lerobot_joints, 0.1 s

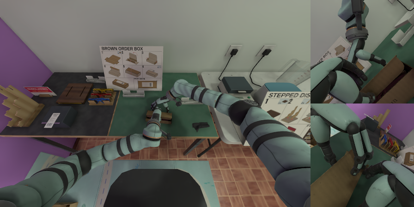R joints 68 31 -70 62 127 -64 -30, 514 -31 764, -25 4 -97, 18 98 0, 81, tips 13 -10 102, 18 89 104, 4 89 105. L joints 34 17 -61 105 -5 -88 96, 468 -18 790, 47 -6 -88, -88 10 -47, 26, tips 13 -20 105, 17 -59 105, 3 -59 105. Torso joints 220. Base. Head 0 45. Camera 152 -2 1340, 59 0 -81, 0 -100 0
{"right_j1.pos": 68.3, "right_j2.pos": 30.7, "right_j3.pos": -70.4, "right_j4.pos": 62.3, "right_j5.pos": 126.7, "right_j6.pos": -64.0, "right_j7.pos": -29.6, "right_grip.pos": 100, "right_thumb_x.pos": 13.4, "right_thumb_y.pos": -10.1, "right_thumb_z.pos": 102.4, "right_index_x.pos": 18.1, "right_index_y.pos": 89.4, "right_index_z.pos": 104.1, "right_middle_x.pos": 3.6, "right_middle_y.pos": 89.2, "right_middle_z.pos": 105.4, "left_j1.pos": 33.6, "left_j2.pos": 17.0, "left_j3.pos": -60.7, "left_j4.pos": 105.3, "left_j5.pos": -5.0, "left_j6.pos": -87.9, "left_j7.pos": 96.5, "left_grip.pos": 32, "left_thumb_x.pos": 12.7, "left_thumb_y.pos": -20.0, "left_thumb_z.pos": 104.5, "left_index_x.pos": 17.4, "left_index_y.pos": -58.9, "left_index_z.pos": 105.1, "left_middle_x.pos": 3.4, "left_middle_y.pos": -58.5, "left_middle_z.pos": 104.7, "t1.pos": 220.0, "forward.pos": 0.0, "left.pos": 0.0, "turn_left.pos": 0.0, "pan.pos": 0.1, "tilt.pos": 45.0}

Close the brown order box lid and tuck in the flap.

{"right_j1.pos": 68.3, "right_j2.pos": 30.7, "right_j3.pos": -70.4, "right_j4.pos": 62.3, "right_j5.pos": 126.7, "right_j6.pos": -64.0, "right_j7.pos": -29.5, "right_grip.pos": 100, "right_thumb_x.pos": 16.8, "right_thumb_y.pos": -6.5, "right_thumb_z.pos": 103.4, "right_index_x.pos": 18.6, "right_index_y.pos": 89.8, "right_index_z.pos": 104.3, "right_middle_x.pos": 3.7, "right_middle_y.pos": 89.3, "right_middle_z.pos": 105.4, "left_j1.pos": 34.2, "left_j2.pos": 15.9, "left_j3.pos": -58.0, "left_j4.pos": 104.9, "left_j5.pos": 2.9, "left_j6.pos": -90.1, "left_j7.pos": 93.0, "left_grip.pos": 30, "left_thumb_x.pos": 13.3, "left_thumb_y.pos": -21.6, "left_thumb_z.pos": 104.3, "left_index_x.pos": 17.3, "left_index_y.pos": -59.1, "left_index_z.pos": 105.2, "left_middle_x.pos": 3.4, "left_middle_y.pos": -58.9, "left_middle_z.pos": 104.7, "t1.pos": 220.2, "forward.pos": 0.0, "left.pos": 0.1, "turn_left.pos": 0.0, "pan.pos": 0.1, "tilt.pos": 45.0}
